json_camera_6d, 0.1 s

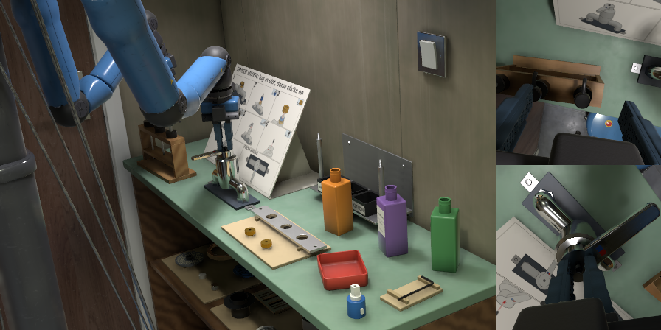R -60 -54 2026, 10 93 36, -99 5 13, 15. L -218 -191 2171, 26 82 51, 48 35 -80, 94. Base. Camera 801, -10 -93 -35
{"right": {"position": [-0.060, -0.054, 2.026], "rotation": [-0.104, 0.365, -0.925, -0.990, 0.055, 0.133], "gripper": 0.015}, "left": {"position": [-0.218, -0.191, 2.171], "rotation": [0.838, -0.455, 0.301, 0.481, 0.353, -0.803], "gripper": 0.094}, "base": [0.000, 0.000, 0.000]}

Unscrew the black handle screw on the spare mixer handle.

{"right": {"position": [-0.060, -0.054, 2.026], "rotation": [-0.102, 0.365, -0.925, -0.990, 0.055, 0.131], "gripper": 0.003}, "left": {"position": [-0.218, -0.191, 2.171], "rotation": [0.838, -0.455, 0.301, 0.481, 0.354, -0.802], "gripper": 0.094}, "base": [0.000, 0.000, 0.000]}
